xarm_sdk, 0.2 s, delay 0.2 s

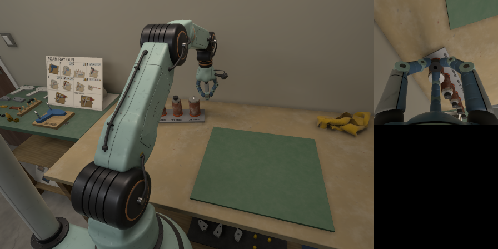R 640 -39 144, 1 -1 -100, -69 72 -1, 21, tips 0 -19 146, 16 8 145, -16 9 146. Base. Camera -204 -253 664, 73 29 -62, 30 -95 -9
arm.set_servo_cartesian([640.3, -38.7, 143.8, -179.4, -0.1, -136.4])
arm.set_gripper_position(124)
arm.move_thumb(0.0, -19.2, 145.7)
arm.move_index(15.6, 8.4, 145.5)
arm.move_middle(-15.8, 9.0, 146.2)
base.move(0.0, 0.0, 0.0)

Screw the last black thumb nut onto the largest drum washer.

arm.set_servo_cartesian([657.6, 22.6, 157.4, -179.8, 0.0, -105.7])
arm.set_gripper_position(35)
arm.move_thumb(0.0, -4.3, 138.6)
arm.move_index(-2.3, 0.7, 135.5)
arm.move_middle(4.2, -3.0, 134.2)
base.move(0.1, 0.1, 0.0)
